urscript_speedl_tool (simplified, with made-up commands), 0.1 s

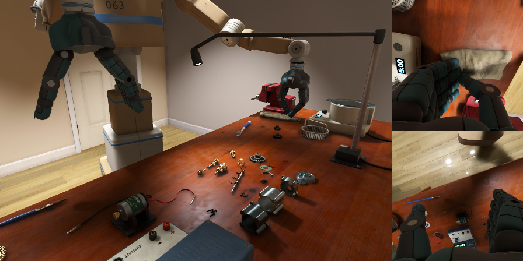R -232 126 541, 0 100 0, 87 0 48, 156, tips 0 -96 181, 43 93 184, 14 93 184, -14 93 184, -43 93 184. L 436 290 1106, 0 100 0, -86 1 51, 0, tips 0 15 180, 43 -7 183, 14 -8 184, -14 -8 183, -43 -7 183. Camera 1094, 0 33 94, 100 0 0

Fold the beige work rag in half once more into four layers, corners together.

right: speedl(in_tool([0.000, 0.000, 0.000, 0.00, 0.00, 0.00]), a=5)
right: rq_move(0)
right: set_thumb([0.000, 0.000, 0.000])
right: set_index([0.000, 0.000, 0.000])
right: set_middle([0.000, 0.000, 0.000])
right: set_ring([0.000, 0.000, 0.000])
right: set_little([0.000, 0.000, 0.000])
left: speedl(in_tool([0.000, 0.000, 0.000, 0.00, 0.00, 0.00]), a=5)
left: rq_move(254)
left: set_thumb([0.000, 0.048, 0.014])
left: set_index([0.000, -0.031, 0.007])
left: set_middle([0.000, -0.031, 0.007])
left: set_ring([0.000, -0.031, 0.007])
left: set_little([0.000, -0.031, 0.007])
